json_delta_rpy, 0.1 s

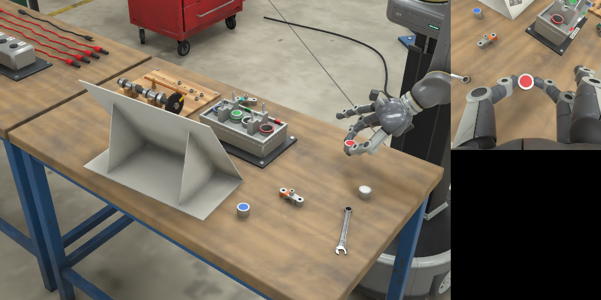R 540 146 897, 50 -50 -71, -66 -75 7, 27, tips 0 -26 175, 30 101 174, 0 24 177, -30 101 174. Base. Camera 1604 943 1803, -50 -64 -58, -78 62 -1

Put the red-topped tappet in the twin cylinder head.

{"arm": {"position": {"x": 10.1, "y": -21.2, "z": 7.1}, "rotation": {"roll": -0.2, "pitch": 0.1, "yaw": -3.3}, "grip": 0.08, "ring": {"ring_x": 0.0, "ring_y": -1.1, "ring_z": 0.3}}}
